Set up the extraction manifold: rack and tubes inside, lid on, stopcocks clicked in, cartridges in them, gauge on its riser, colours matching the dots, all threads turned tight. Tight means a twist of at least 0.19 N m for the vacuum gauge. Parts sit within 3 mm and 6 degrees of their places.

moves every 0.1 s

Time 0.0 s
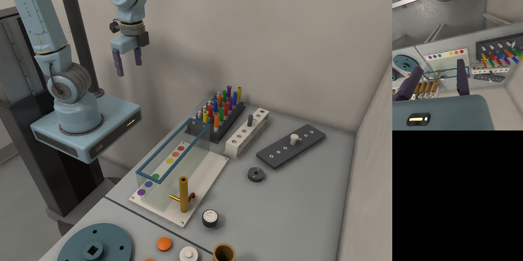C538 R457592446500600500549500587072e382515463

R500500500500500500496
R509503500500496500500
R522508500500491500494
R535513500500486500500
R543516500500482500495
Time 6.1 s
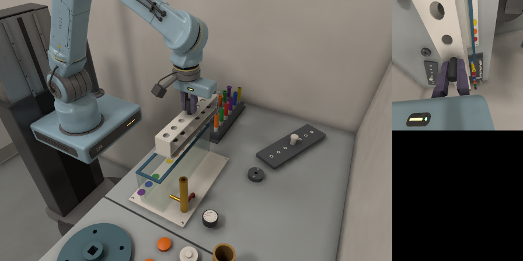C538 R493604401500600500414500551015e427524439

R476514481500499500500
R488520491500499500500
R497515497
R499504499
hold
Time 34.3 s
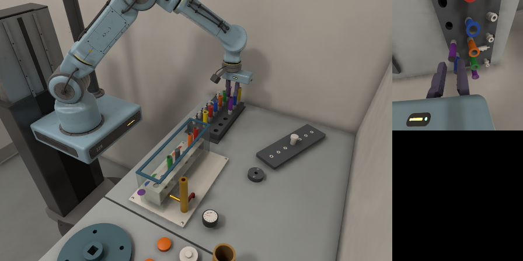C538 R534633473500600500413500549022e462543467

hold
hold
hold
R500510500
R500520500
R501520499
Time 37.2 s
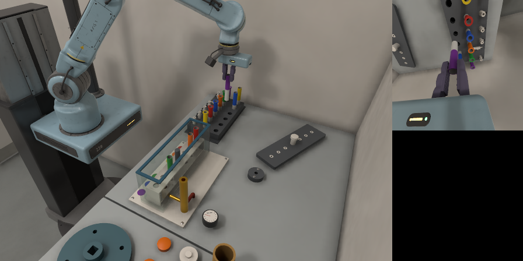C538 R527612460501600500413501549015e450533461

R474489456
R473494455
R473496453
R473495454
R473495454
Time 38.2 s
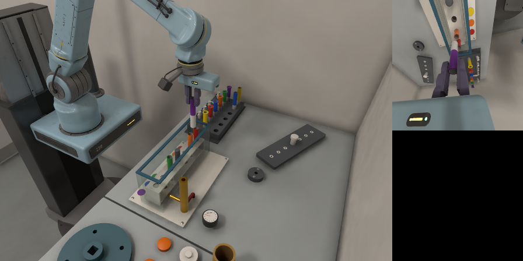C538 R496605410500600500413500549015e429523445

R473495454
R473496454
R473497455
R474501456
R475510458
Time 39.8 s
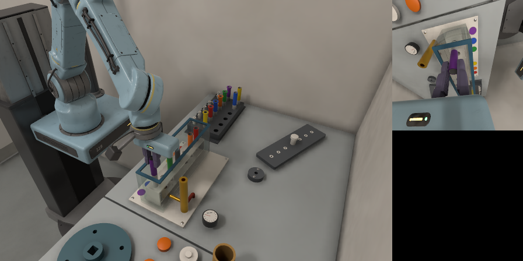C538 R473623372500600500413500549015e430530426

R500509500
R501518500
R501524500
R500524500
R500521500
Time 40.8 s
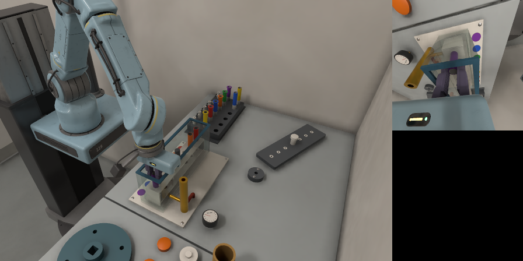C538 R473637372500600499413500549015e434534422

R500500500500500500510
R500500500500500500507
hold
hold
R500499500
R499494501
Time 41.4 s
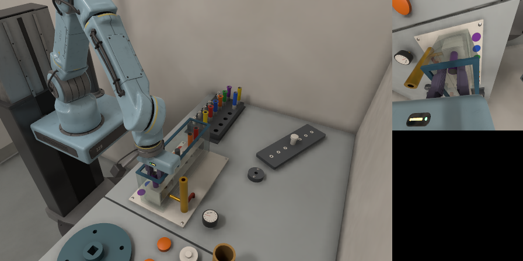C538 R473637372500600499413500549022e434534422

R498486502
R500476504
R504471508
R511478519
R518489531
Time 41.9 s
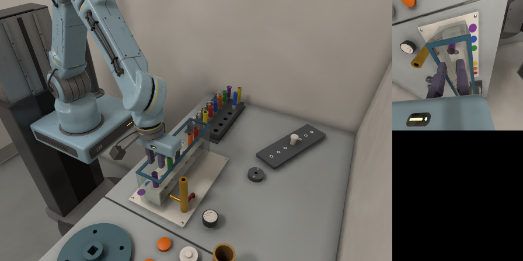C538 R475625376500600499413501550022e431529428

R524498540
R526500544
R527502546e511497522
R527502547e512498522
R527502546e510500520
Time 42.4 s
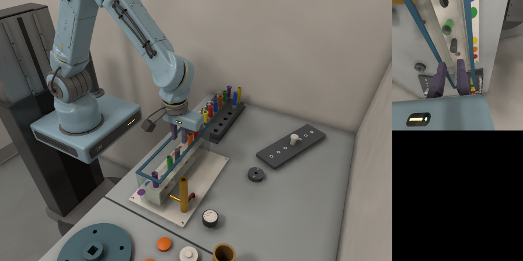C538 R489625400500600499413500549022e435527439

R527501547e510501519
R527501547
R527501546
R527502545
R528502546
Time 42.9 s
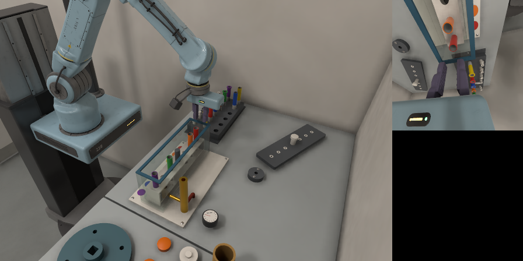C538 R504626425500600499413500549022e442529449

R527501546
R527501547
R527501546
R527502546
R527502546e518512522
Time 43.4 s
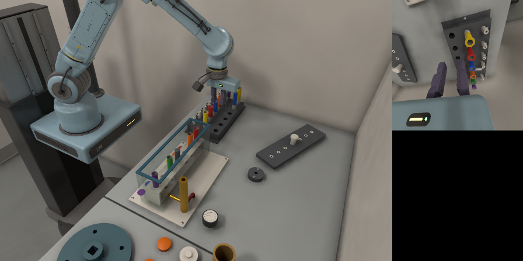C538 R520627451500600499413500549022e451533459

R527502546e518514523
R527501546e518515522
R527501545e518516521
R524502540e517516519
R519505533e515516516
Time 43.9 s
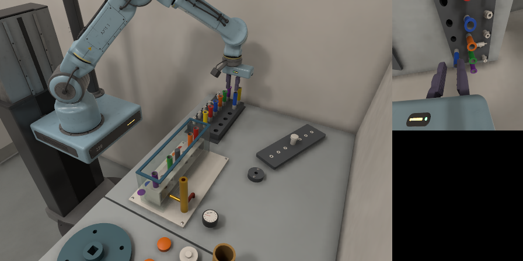C538 R535628475500600499413500549022e461542471

R513511522e512514512
R508516513
R503511505
R501504501
hold
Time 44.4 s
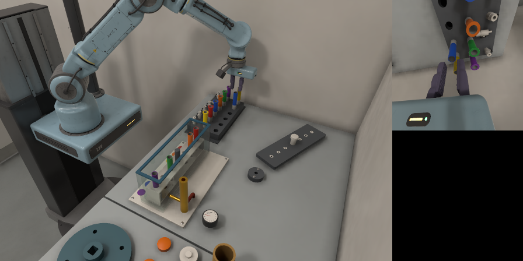C538 R539633482500600499413500549022e465547475

hold
hold
hold
R500510500
R500520500
R501520499
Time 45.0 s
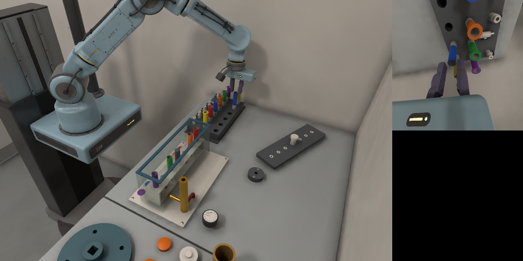C538 R539637482500600499413500549022e467549475

R502513499
R502506499
hold
hold
R500500500501500500490
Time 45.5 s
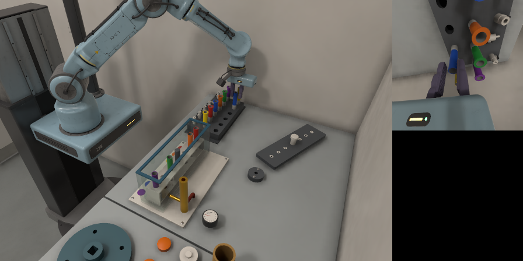C538 R540641481500600499413500549022e468550475

hold
hold
hold
hold
R500500500499500500495
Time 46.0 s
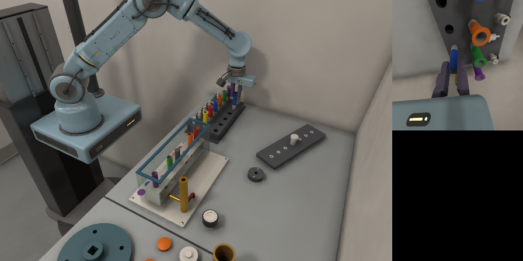C538 R540641481500600500413500549015e469550474

hold
R500500500500500500500
hold
R500498500
R500484500
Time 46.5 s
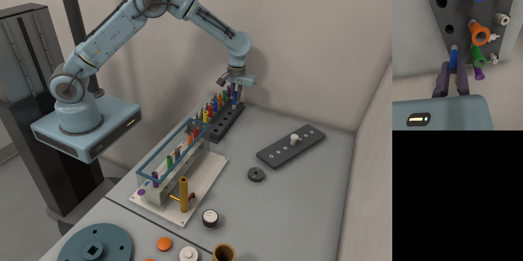C538 R540640481500600500413500549015e468550474

R499469499
R495457492
R491455484
R484462472
R477474462
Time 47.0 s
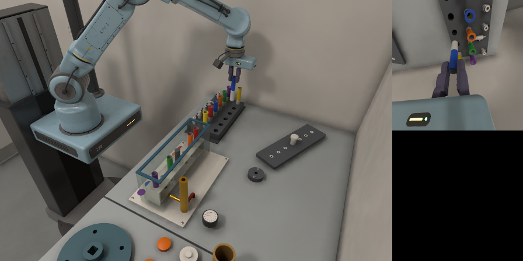C538 R534619472501600500413501549015e459540470

R474483455
R473488454
R473490454
R472489454e477485485
R473489454e477487487
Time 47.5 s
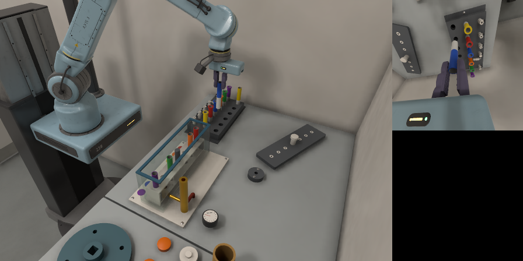C538 R518612447500600500413500549015e445530459

R473489454
R473489453
R473489454
R473490454
R472490454
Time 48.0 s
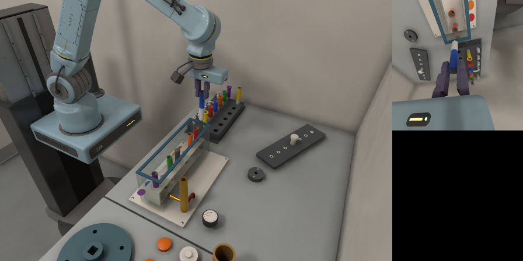C538 R503606422500600500413500549015e434525451

R473489455
R473489455
R473489453
R473490454
R473494454
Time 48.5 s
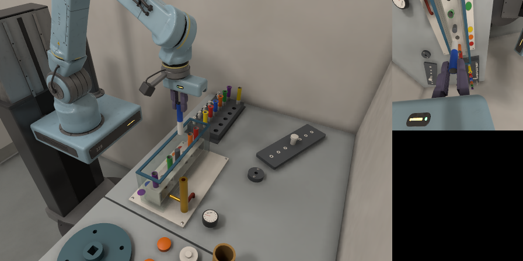C538 R487600397500600500413500549015e427523444

R474501456
R478514462
R482527469
R488537479500500500500e512508486
R493541489
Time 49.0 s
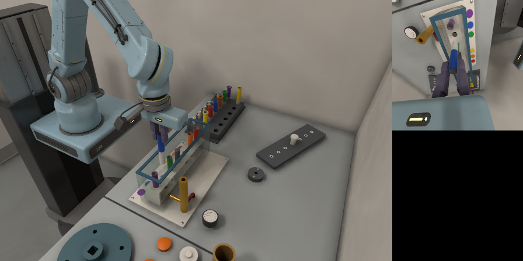C538 R477613380500600500413500549015e428526435

R498537496
R499529499
R500516500
hold
hold
hold
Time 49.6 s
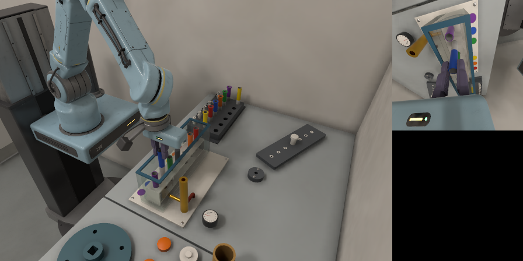C538 R477623379500600500413500549015e432529431

hold
R500509501
R500518501
R501524500
R500525500
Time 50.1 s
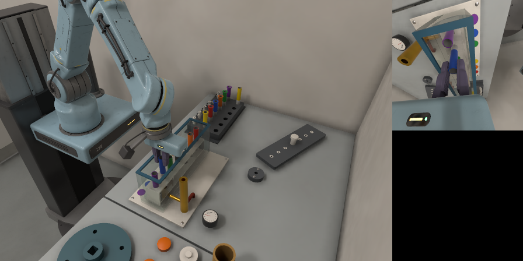C538 R477631379500600500413500550015e435531429

R500521500499500500500
R500515500
R500507500
hold
hold
R500501500500500500510
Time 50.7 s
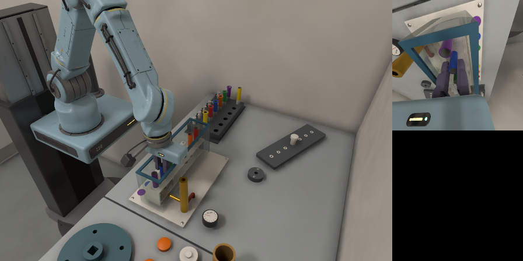C538 R477637379500600499413501550015e437533427

R500501500500500500507
hold
hold
R500499500
R499493501
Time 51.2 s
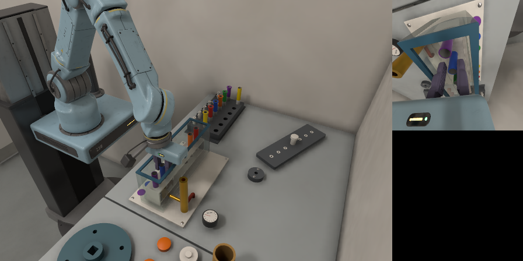C538 R477637379500600499413500550022e437533427

R498486502
R500476504500499500500
R504470508
R512478520500498500500
R519490531500497500500
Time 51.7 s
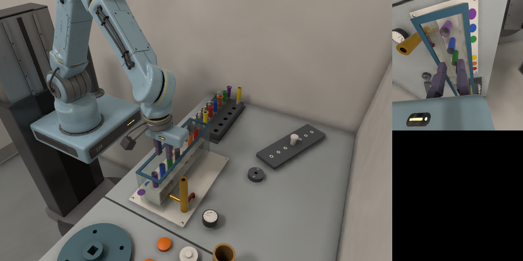C538 R479625384500600499412501548022e433528433

R524498540500497500500
R525500544500497500500e509498521
R527501547501497500500
R528501547501497500500
R527502546500498500500
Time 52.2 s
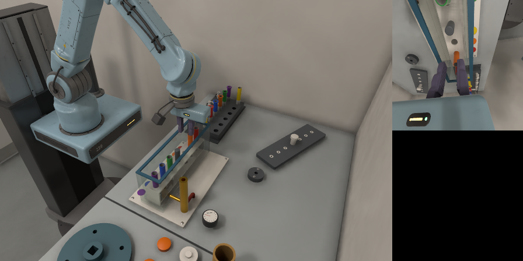C538 R493625408500600500410500543022e437527444

R528502547500497500500
R527501546500497500500
R527501547500497500500
R527502547500497500500
R527502546500497500500
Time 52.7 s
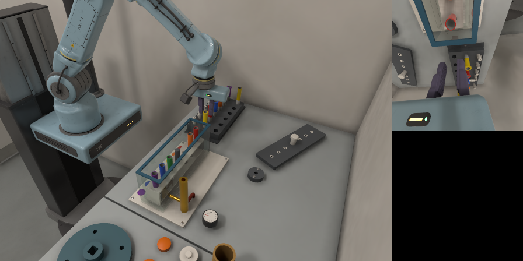C538 R509626434500600499407501538022e444529453

R527502546500497500500e516509521
R528501547500497500500e517511522
R528501546501497500500e517512520
R528501546501497499500
R527502546500498500500
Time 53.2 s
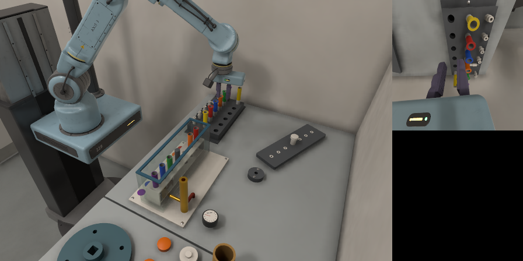C538 R525627459501600500405501532022e454536464

R527502546500497500500
R527502546500497500500
R526501545500497500500
R524502541
R520505534500498499500
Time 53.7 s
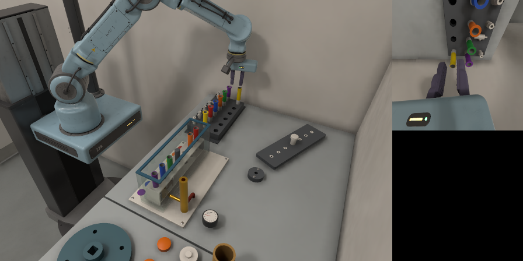C538 R540627484500600500404500528022e464546475

R513511522500498499500
R507516512501498500500
R504512505
hold
hold
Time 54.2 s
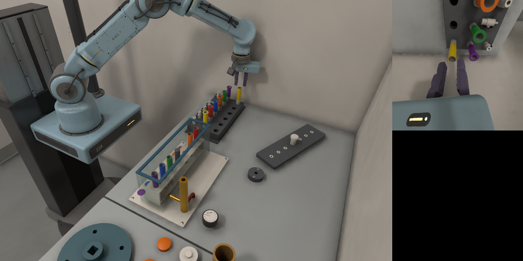C538 R544633491500600500403500525022e469552478

hold
hold
R500510500
R500520499
R501520499
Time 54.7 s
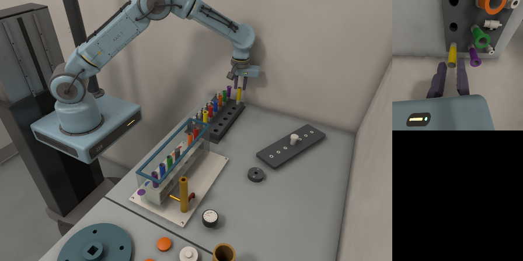C538 R544638490500600500403500525022e470553478

R502513499
R502507500
hold
hold
R500500500499500500490
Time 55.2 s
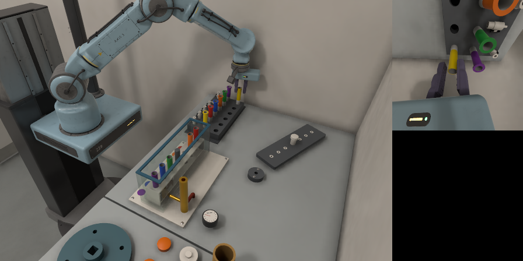C538 R544641490500600500403500525022e471555478

hold
hold
hold
hold
R500500500500500500495
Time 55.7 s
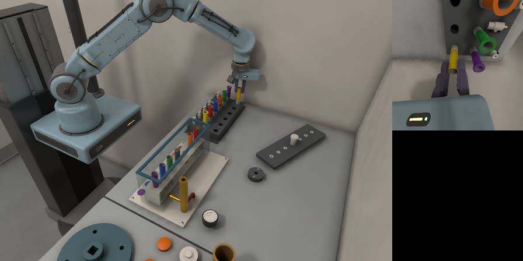C538 R544641490500600500403500525015e471555479

hold
hold
R500485500
R499471498
R495465491500501500500
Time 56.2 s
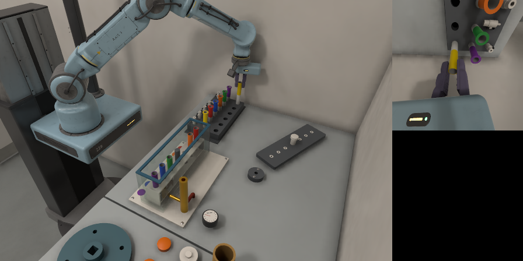C538 R544633489501600500403501525015e470552478

R489468482500502500500e483479493
R483474471500503500500
R477481463500503500500
R475485458500503500500
R475485458500503500500
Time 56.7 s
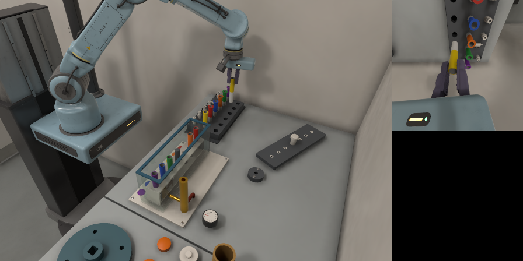C538 R533620471501600500405501531015e458540470

R475484458500503501500
R475484457500503501500
R475484457500502500500
R475485458500502500500
R475485458500503500500
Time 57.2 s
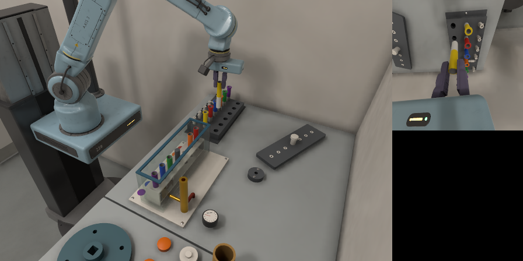C538 R518612448501600500407501536015e445530460

R474484457500503500500
R474484457500503500500e479489490
R475485458500503500500
R475485459499503501500
R474485457499503501500
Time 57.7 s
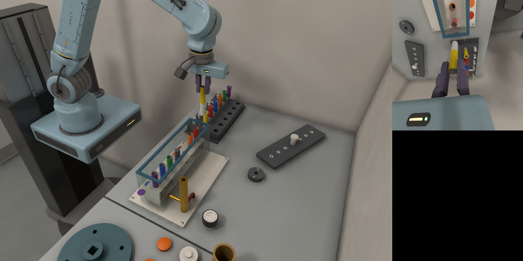C538 R505604427501600500409501541015e434524454

R475490458500503500500
R476498460500503500500
R479512464500503500500
R483525471500504500500
R490535481500504500500
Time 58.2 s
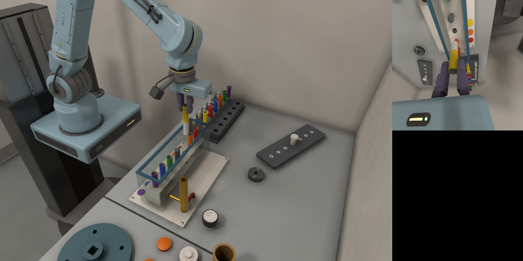C538 R492609406501600500412500547015e430523447

R495539491500503500500
R498535497
R499527499500501500500
R499515500
hold
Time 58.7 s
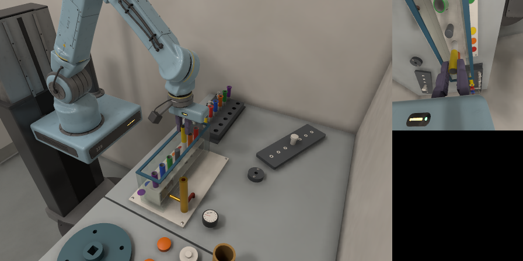C538 R491624404500600500413500549015e436527443

hold
hold
hold
R501509500499500500500
R501518500
R501524501499500501500e514507500
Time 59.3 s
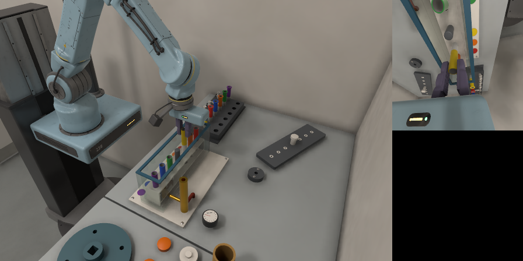C538 R491627404500600499413501549015e438528443

R500524500
R500521500
R499515500
R500508500
hold
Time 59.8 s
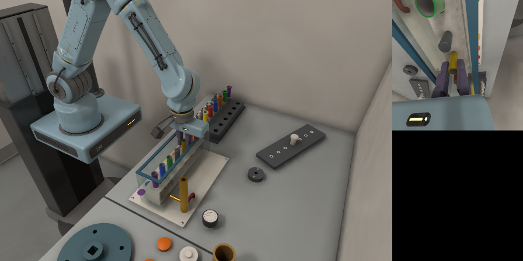C538 R491637404500600499413500549015e443531441

hold
R500500500500500500510
R500500500500500500507
hold
hold
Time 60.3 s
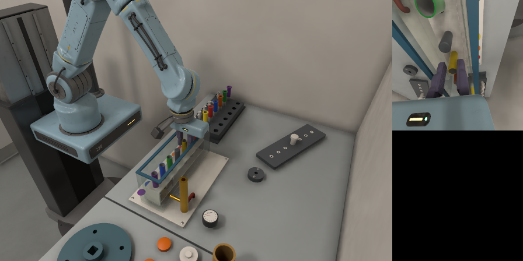C538 R491637404500600499413500549022e443531441

R500499500
R499494501
R498486502500501499500
R502472503500506497500
R511463504500512496500
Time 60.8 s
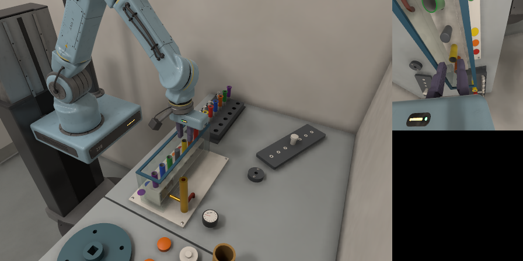C538 R492628405503600499417503555022e439528443

R527474509501517494500
R543491515502519493503
R551502518503519493500
R552507518503518493505
R551510518503518492500
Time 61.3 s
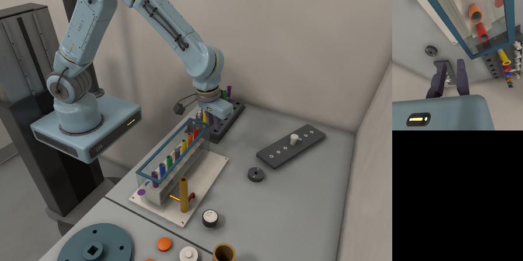C538 R516625413515599500441509580022e446532447

R551510518502517492506e530519512
R551510518502517493500e530521514
R552510518503517493500e530523513
R552510517503518492500
R551509517503517492503
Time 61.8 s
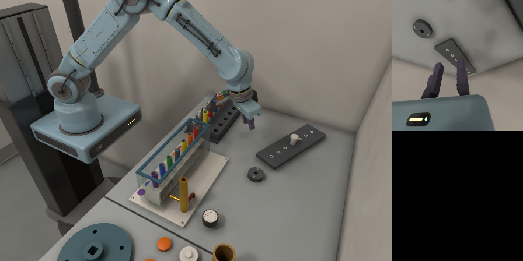C538 R545630423528596497472511596030e463544454

R551509517503517493500
R551509516503517493500
R551509517502517492500
R550510516502517492500
R548514514503518492500
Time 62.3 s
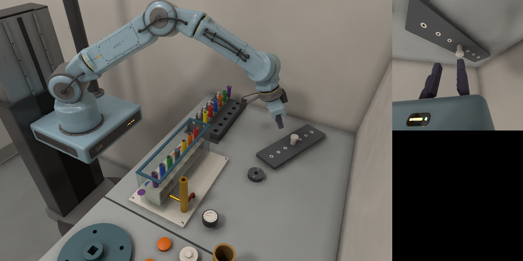C538 R573635432540591491506507600031e478562462

R544519511504518492503
R531522506504514493500
R518522501503510495500
R508513498502505497500
hold
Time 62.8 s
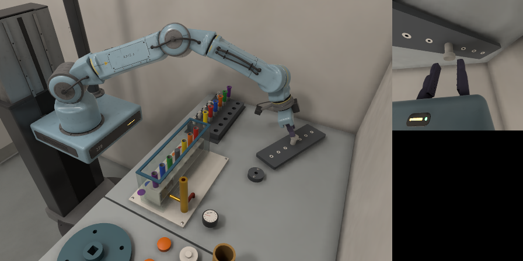C538 R585645434546588488525500597034e487579464

hold
hold
hold
R505510498500501500500
R510519496
R510520494
